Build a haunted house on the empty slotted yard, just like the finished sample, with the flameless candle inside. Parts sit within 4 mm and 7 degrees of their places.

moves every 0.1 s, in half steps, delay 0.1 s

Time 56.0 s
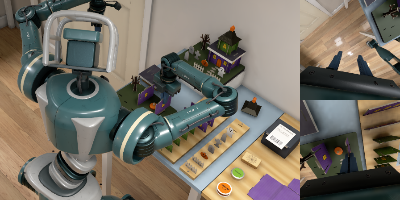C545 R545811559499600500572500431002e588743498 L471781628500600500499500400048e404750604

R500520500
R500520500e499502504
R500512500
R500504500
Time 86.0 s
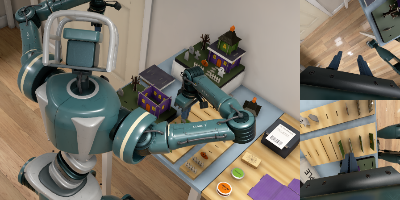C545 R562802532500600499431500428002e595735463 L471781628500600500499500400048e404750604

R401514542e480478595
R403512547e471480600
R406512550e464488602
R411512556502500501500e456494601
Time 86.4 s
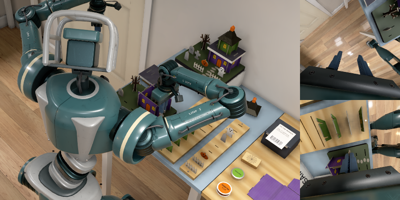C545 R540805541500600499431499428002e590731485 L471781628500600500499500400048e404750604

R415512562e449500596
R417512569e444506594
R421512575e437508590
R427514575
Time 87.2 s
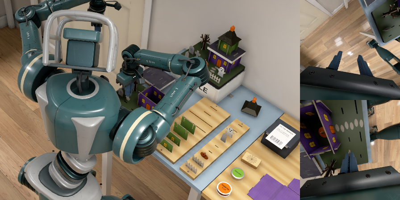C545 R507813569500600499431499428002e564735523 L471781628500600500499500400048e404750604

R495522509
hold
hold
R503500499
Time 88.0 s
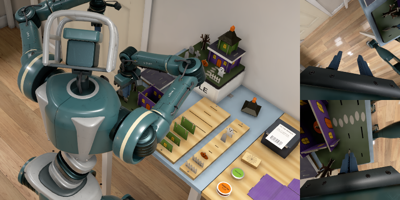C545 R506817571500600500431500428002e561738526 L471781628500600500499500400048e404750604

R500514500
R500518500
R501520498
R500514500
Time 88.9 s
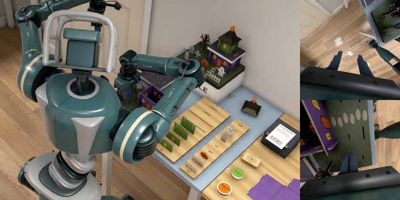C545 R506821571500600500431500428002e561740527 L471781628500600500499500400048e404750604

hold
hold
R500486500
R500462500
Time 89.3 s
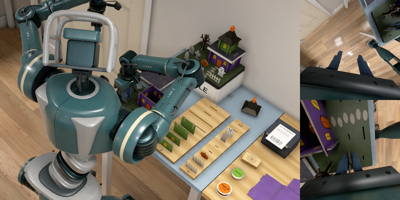C545 R506822571500600500431500428016e561741527 L471781628500600500499500400048e404750604

R508438496
R521420491
R544428478
R573454465e554468441
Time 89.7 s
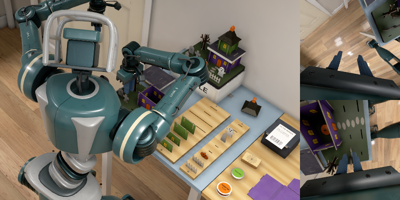C545 R509807570500600500431500428016e564734523 L471781628500600500499500400048e404750604

R591482457
R598496455
R598504453
R598506453
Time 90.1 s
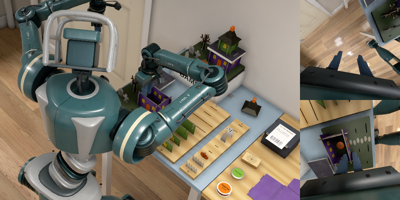C545 R529804561499600501431500428016e577731509 L472781628500600500499500400048e404750604

R598504453
R600504454e540504417
R598504455e533506418
R598504455
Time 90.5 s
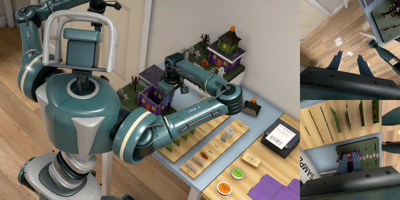C545 R551805551499600500431500428016e589733490 L471781628500600500499500400048e404750604

R598504453
R601504452
R598504455
R598506455
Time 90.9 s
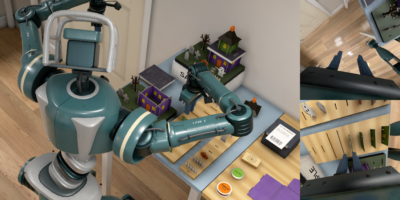C545 R573805541499600500431500428016e595737472 L471781628500600500499500400048e404750604

R598506453e503514439
R598504453e500510442
R595508457
R590518459
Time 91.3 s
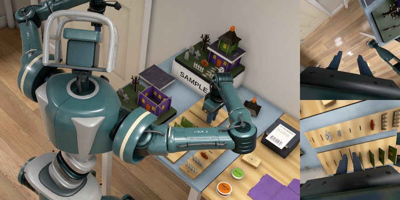C545 R594806531499600500431500428016e596741457 L471781628500600500499500400048e404750604

R572526467
R544532480
R521530491
hold
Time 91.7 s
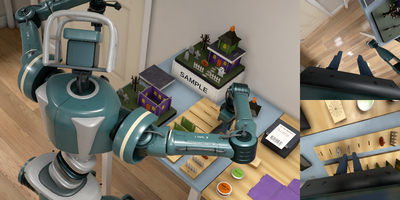C545 R607813525499600500431500428016e596745451 L471781628500600500499500400048e404750604

hold
hold
hold
R499512502
R499526502
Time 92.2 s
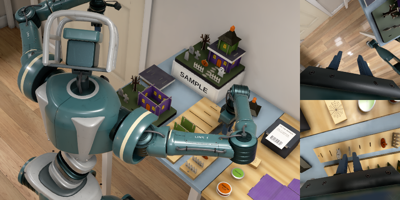C545 R608813525500600500431500428016e596746451 L471781628500600500499500400048e404750604

R499532502
R502532501
R502526501
R500518500
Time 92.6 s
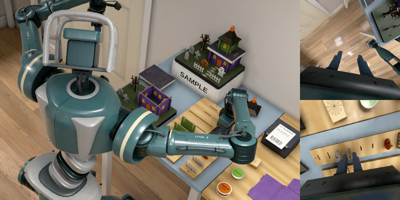C545 R608820525500600500431500428016e596747453 L471781628500600500499500400048e404750604

R500510500
hold
hold
R500498500500500500484
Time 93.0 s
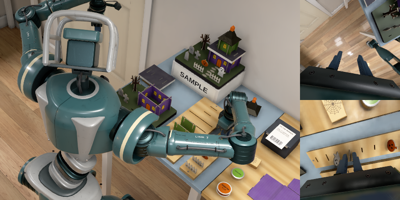C545 R608822525500600500431500428016e596748453 L471781628500600500499500400048e404750604

hold
hold
hold
R500498500
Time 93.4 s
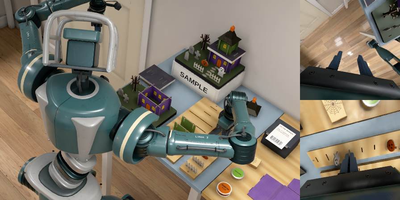C545 R608822525500600500431500428002e596748453 L471781628500600500499500400048e404750604

R500484500
R500466500e498484499
R498440499
R496422500
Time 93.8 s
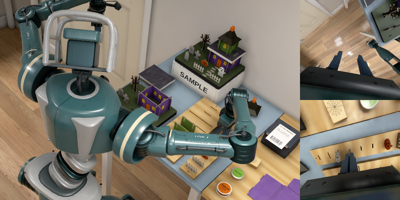C545 R608817525500600500431500428002e596747453 L472781628500600500499500400048e404750604

R478414502
R453420506
R424450510
R402484510e498482512
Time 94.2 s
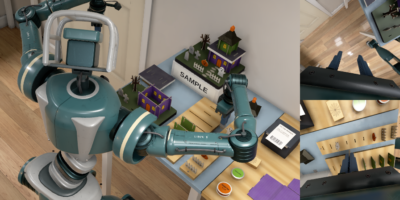C545 R601799526500600500431500428002e595742451 L471781628500600500499500400048e404750604

R395504512
R394510516
R394512520
R395512525
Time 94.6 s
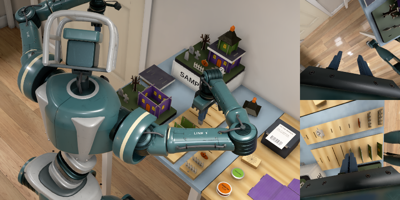C545 R578800529500600500431500428002e595739455 L471781628500600500499500400048e404750604

R398512528e496478569
R399512535e488470583
R401510542
R402510545
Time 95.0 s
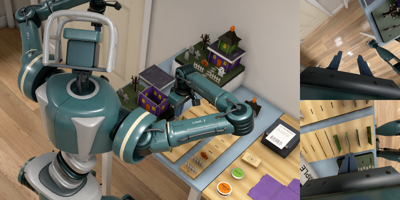C545 R555803535500600500431500428002e594734470 L471781628500600500499500400048e404750604

R405512550
R406512552
R405512554
R408510553e445492595
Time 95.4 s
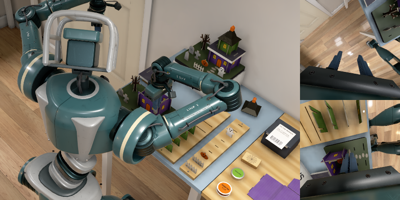C545 R534805546500600499431500428002e587731493 L471781628500600500499500400048e404750604

R406510552e439494590
R406510552e434502584
R405512554e429510580
R410514554e429514572
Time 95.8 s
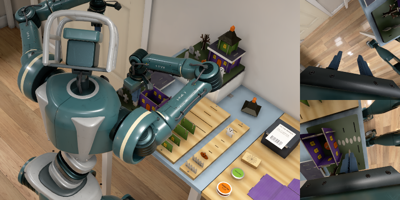C545 R513808557500600499431500428002e573731513 L471781628500600500499500400048e404750604

R415520550e428516563
R424526542
R451534529
R475536516
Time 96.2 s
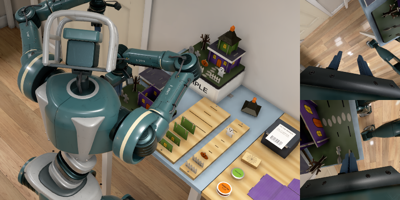C545 R495813567500600499431499428002e557734527 L471781628500600500499500400048e404750604

R493522506
hold
hold
R500500500
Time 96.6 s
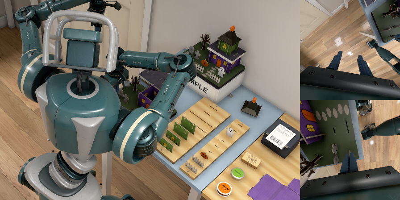C545 R493816568500600500431500428002e554737530 L471781628500600500499500400048e404750604

hold
R501502503
R501506503
R502510501
R500514500
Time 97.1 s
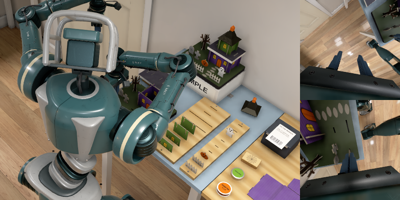C545 R493817569500600500431500428002e554738530 L471781628500600500499500400048e404750604

R500518500
R500522500
R500514500
hold
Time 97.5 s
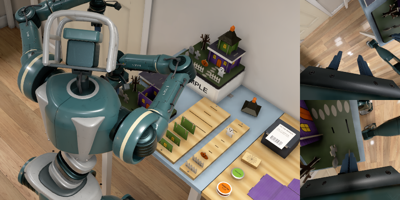C545 R493821569500600500431500428002e554740531 L471781628500600500499500400048e404750604

R500504500
hold
R500504500500500500514
hold
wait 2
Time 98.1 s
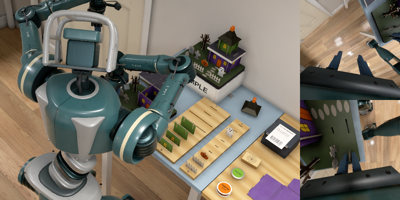C545 R493822569500600500431500428016e553740531 L471781628500600500499500400048e404750604

R500496500
R500474500
R503450499
R512428492
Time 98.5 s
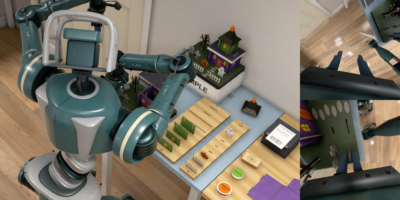C545 R493819569500600500431500428016e554739531 L471781628500600500499500400048e404750604

R524418481
R551440461
R576472445
R587498439
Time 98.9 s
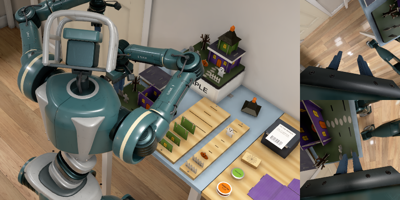C545 R500804564500600500431500428016e561731524 L471781628500600500499500400048e404750604

R588510435e575494425
R588512435e571498420
R588512435e567504412
R589514433e563510406
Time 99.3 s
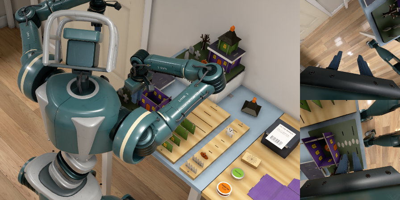C545 R519805551499600501431500428016e578729507 L471781628500600500499500400048e404750604

R589514433e557514399
R588512435e548518394
R590512435e540522387
R588510437e530524385
